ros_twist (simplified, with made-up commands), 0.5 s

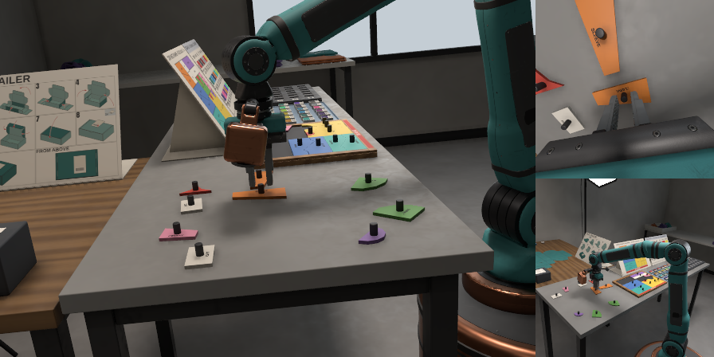R 606 311 34, 0 0 -100, -98 -17 0, 22. Camera 377 1248 331, 21 -93 -30, -98 -19 -9

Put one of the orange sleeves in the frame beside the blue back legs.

twist: {linear: {x: 0.000, y: 0.000, z: -0.015}, angular: {x: 0.00, y: 0.00, z: 0.00}}
gripper: {position: 0.000}
